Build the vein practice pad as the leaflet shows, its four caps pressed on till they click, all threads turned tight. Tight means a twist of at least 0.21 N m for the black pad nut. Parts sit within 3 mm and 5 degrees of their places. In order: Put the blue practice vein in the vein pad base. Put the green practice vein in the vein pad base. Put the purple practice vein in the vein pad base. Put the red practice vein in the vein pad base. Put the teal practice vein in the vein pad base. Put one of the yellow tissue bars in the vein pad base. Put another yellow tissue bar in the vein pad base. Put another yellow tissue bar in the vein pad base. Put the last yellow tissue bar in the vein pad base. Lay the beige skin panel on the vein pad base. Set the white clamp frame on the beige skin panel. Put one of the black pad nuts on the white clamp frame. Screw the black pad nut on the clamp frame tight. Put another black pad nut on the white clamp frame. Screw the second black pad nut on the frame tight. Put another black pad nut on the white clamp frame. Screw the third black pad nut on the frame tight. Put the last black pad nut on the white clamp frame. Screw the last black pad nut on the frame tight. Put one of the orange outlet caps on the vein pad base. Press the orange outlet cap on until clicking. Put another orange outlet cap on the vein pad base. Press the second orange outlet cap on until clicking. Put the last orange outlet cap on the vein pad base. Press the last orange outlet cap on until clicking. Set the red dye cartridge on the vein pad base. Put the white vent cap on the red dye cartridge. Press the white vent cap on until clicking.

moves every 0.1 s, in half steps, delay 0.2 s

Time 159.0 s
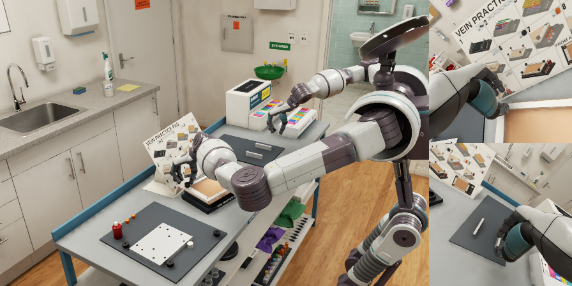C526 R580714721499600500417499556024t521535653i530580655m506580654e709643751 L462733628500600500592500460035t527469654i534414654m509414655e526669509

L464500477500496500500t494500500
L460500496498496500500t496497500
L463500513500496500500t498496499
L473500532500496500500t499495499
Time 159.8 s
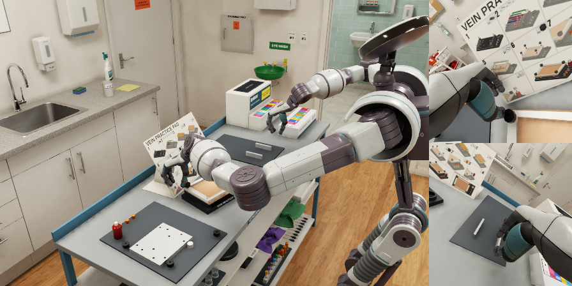C526 R579714721499600500417499556024t521535653i530580655m506580654e709643751 L452734627501600499594499465035t514469652i534414654m509414655e525669512

L546504500500494500500t507507502
L531504489t504509502
Lt500509502
L502500496t499506501
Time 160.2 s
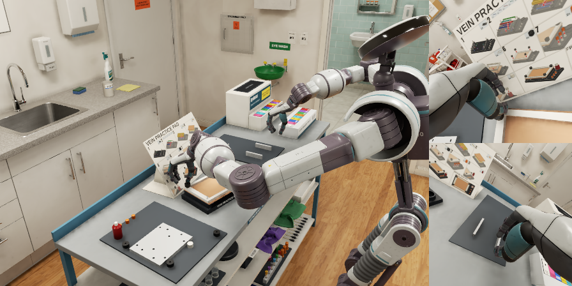C526 R580714721499600500417499556024t521535653i530580655m506580654e709643751 L460734630501600499595499468032t525466653i534414654m509414655e525670514

Lt497504500
Lt496502500
Lt496501499
L502500496t496500499
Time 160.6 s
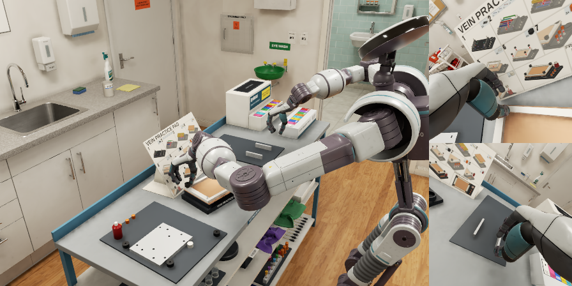C526 R579714721499600500417499556024t521535653i530580655m506580654e709643751 L460734629501600499595499468039t525473654i534414654m509414655e525670512

L507500485500498500500t496499499
L511500471
L503500462500496500500
L490500459500496502500t495499500
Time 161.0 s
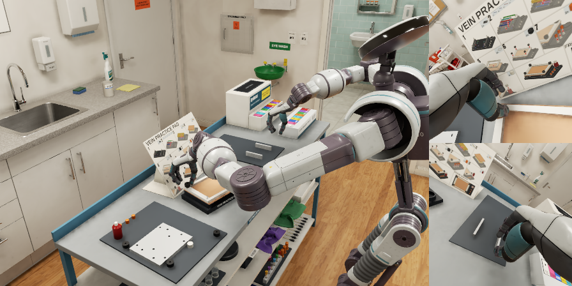C526 R579714721499600500417499556024t521535653i530580655m506580654e709643751 L462734628501600499595499469038t523472653i534414654m509414655e525670512

L473500467500496500500
L462500481500496500500t496496500
L458500500500496500500t499495500
L462502517500496500500e489496529
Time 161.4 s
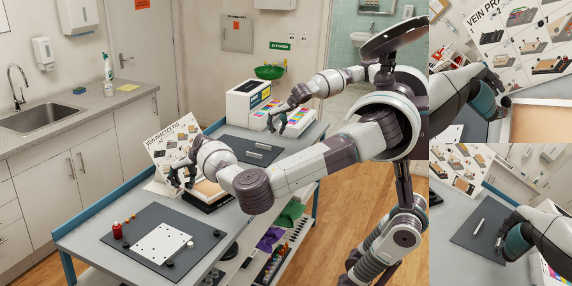C526 R580714721499600500417499556024t521535653i530580655m506580654e709643751 L459734621501600499596499471039t519473653i534414654m509414655e527669506

L475500532500496500500t502497499
L492498541500496502500t504497499
L514500541500496502500t506498500
L533502535500496500500t506502501
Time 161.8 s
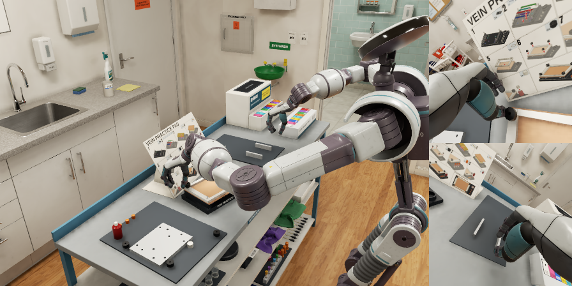C526 R579714721499600500417499556024t521535653i530580655m506580654e709643751 L452734624501600499597499474034t516468653i534414654m509414655e525669511

L543504514500494500500t506506502
L547504496500494500500t504509502
L536502473t501510502
L523500462500496500500t498508501
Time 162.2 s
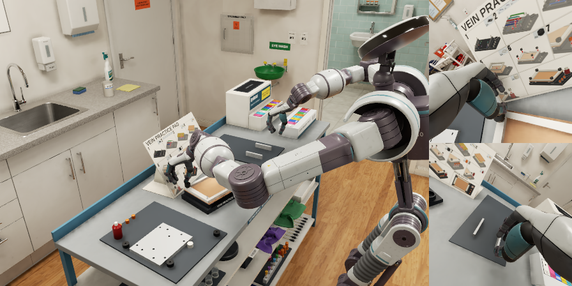C526 R579714721499600500417499556024t521535653i530580655m506580654e709643751 L458734630501600499597499477030t525464652i534414654m509414655e524670516

L504500458500496500500t498505500e507488464
L489502463500496500500t496502500
L470500471500496500500t496500500
L463502485500496500500t497498499
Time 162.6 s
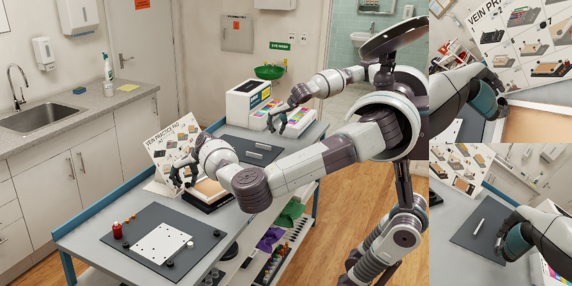C526 R580714721499600500417499556024t521535653i530580655m506580654e709643751 L462734623500600499598500480040t524474654i534414654m509414655e526670509

L458500502500496500500t498495499
L462500521500496500500t499494499
L477500538500496500500t501493499
L494500548500496500500t504493500
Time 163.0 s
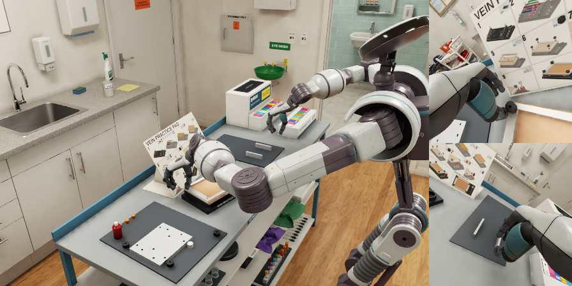C526 R580714721499600500417499556024t521535653i530580655m506580654e709643751 L456734620501600499598499482042t519476653i534414654m509414655e526670509

L520500546500494500500t507495500
L539502534t509500501e496504520
L547504512500494502500t506504501e500502496
L545504490t503507502
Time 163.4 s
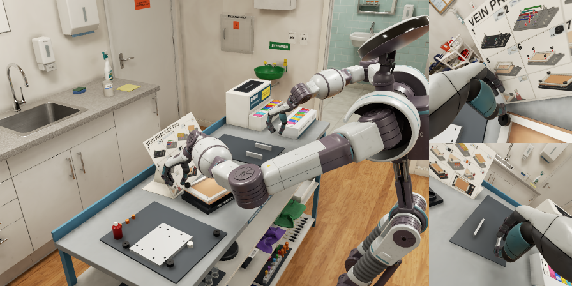C526 R579714721499600500417499556024t521535653i530580655m506580654e709643751 L454734628501600500599499486028t520462652i534414654m509414655e524671517

L533502471500496500500t500506501
L521500464500496498500t499505501
L518500474t496504500
L521502488t496502500
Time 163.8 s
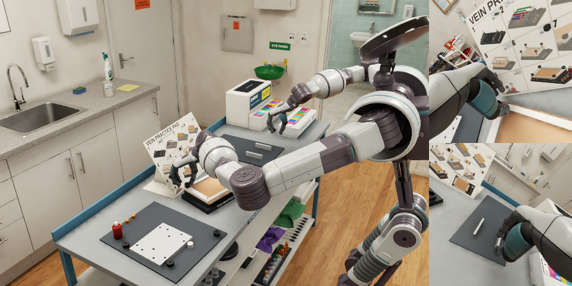C526 R580714721499600500417499556024t521535653i530580655m506580654e709643751 L462734626500600500599500488036t526470654i534414654m509414655e525671514

L516500499t497500500
Lt498498500
hold
hold
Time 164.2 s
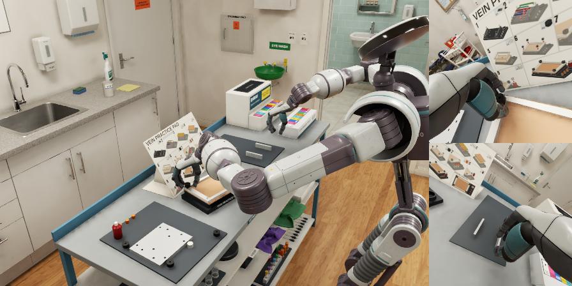C526 R579714721499600500417499556024t521535653i530580655m506580654e709643751 L465734623501600500599499489038t522472654i534414654m509414655e526671510

hold
Lt500495500i500502501m500504500
Lt500492500i500506501m500508500
Lt500490500i500509500m500510500
Lt500495500m500506500
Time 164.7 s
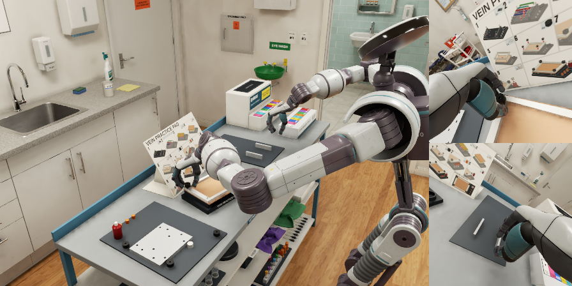C526 R579714721499600500417499556024t521535653i530580655m506580654e709643751 L465734623501600500599499489035t521469654i534414655m509415655e526671510

Lt500495499i500507499m500501499
Lt501492497i499505498m500505497
Lt501485495i498507497m500508496
Lt501487496i498506498m500508497
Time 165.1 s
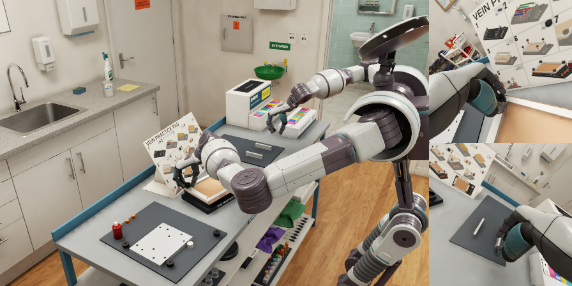C526 R579714721499600500417499556024t521535653i530580655m506580654e709643751 L465734623501600500599499489020t521462654i535422655m509421655e526671510

L500500500500510502500t501486496i498507498
L500498498498528502500t502485496i499508498m499509497
L500498498498548500500e505480466
L498500498498562500500m500508497
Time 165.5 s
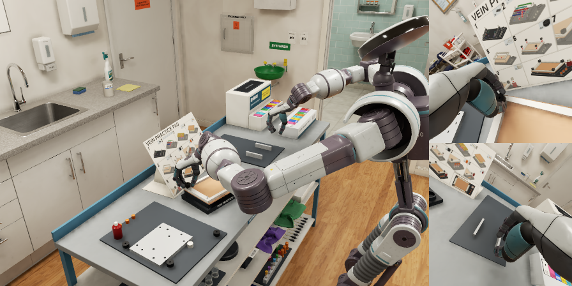C526 R579714721499600500417499556024t521535653i530580655m506580654e709643751 L465734623500600499599500485018t521461653i533422654m509423654e526671509

L498500496500572500500t500483495i498509497
L498500496502576500500t498482494i498510497m500508497
L496500498502576498500t497481494i498511497e502472474
L496500498502572500500t497482494e495466488
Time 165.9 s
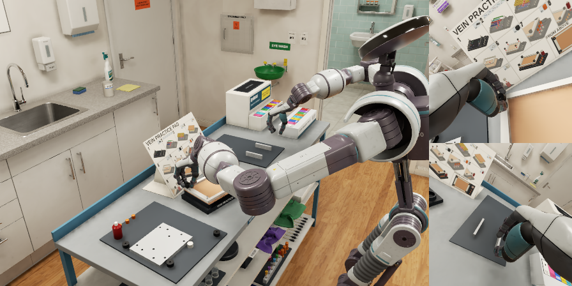C526 R580714721499600500417499556024t521535653i530580655m506580654e709643751 L465735623500600497583499444016t525459653i534422654m509424654e527668503

L496500498500568500500t496483494
L496500498500566500500i498510497m500507497
L496500498500566498500t495485495
L496500498500568498500t494485495m500506497
